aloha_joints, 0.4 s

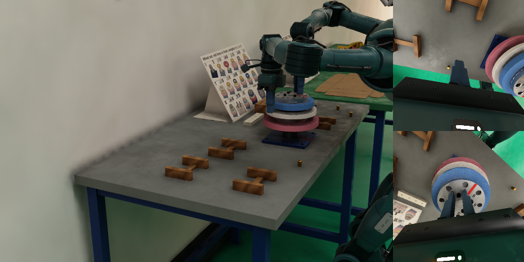R joints 106 14 -97 104 -76 83 -137, 375 15 186, 1 1 -100, -71 70 0, 18. L joints 105 60 -101 118 -82 89 58, 394 245 172, 0 1 -100, 1 -100 -1, 0. Torso joints 420. Base. Camera -166 1730 620, 47 -83 -31, -88 -48 -3
[1.837, 1.043, -1.767, 2.067, -1.437, 1.545, 1.015, 0.00, 1.844, 0.241, -1.701, 1.813, -1.334, 1.443, -2.394, 0.16, 0.420, 0.000, 0.000, 0.000]

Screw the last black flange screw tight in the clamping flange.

[1.837, 1.043, -1.767, 2.067, -1.437, 1.545, 1.015, 0.01, 1.842, 0.239, -1.703, 1.814, -1.336, 1.440, -2.390, 0.00, 0.420, 0.000, 0.000, 0.000]
